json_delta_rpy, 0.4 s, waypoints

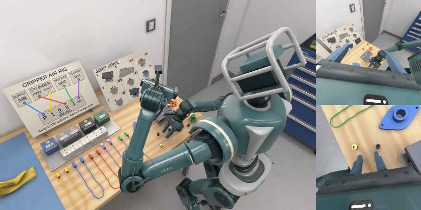R 359 149 841, 14 53 -84, 97 -25 0, 34. L 317 239 1285, 57 -69 -43, -81 -54 -21, 110. Base. Camera -155 669 1818, 53 -46 -71, -64 -76 2

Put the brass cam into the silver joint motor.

{"right": {"position": {"x": -24.2, "y": 47.7, "z": 6.1}, "rotation": {"roll": 0.0, "pitch": 0.0, "yaw": 5.5}}, "left": {"position": {"x": 0.0, "y": -0.1, "z": -0.1}}, "base": {"forward": 0.0, "left": 0.1, "turn_left": 0.0}}
